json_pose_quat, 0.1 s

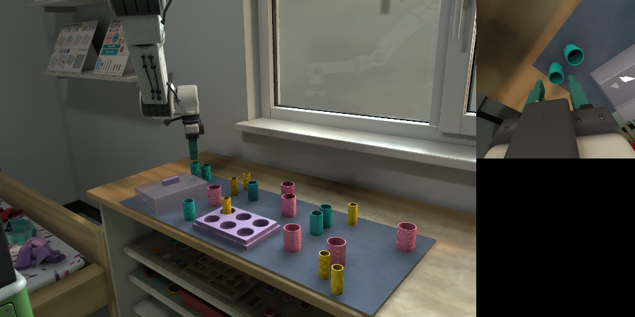R 769 388 101, 0 0 -100, -63 -78 0, 49. Base. Camera -179 -735 549, 69 65 -31, 67 -74 -5
{"arm": {"position": [0.769, 0.388, 0.101], "rotation": [0.000, -0.943, 0.331, 0.000], "gripper": 0.049}, "base": [0.000, 0.000, 0.000]}

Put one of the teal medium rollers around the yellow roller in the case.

{"arm": {"position": [0.769, 0.389, 0.082], "rotation": [0.001, -0.943, 0.333, 0.000]}}
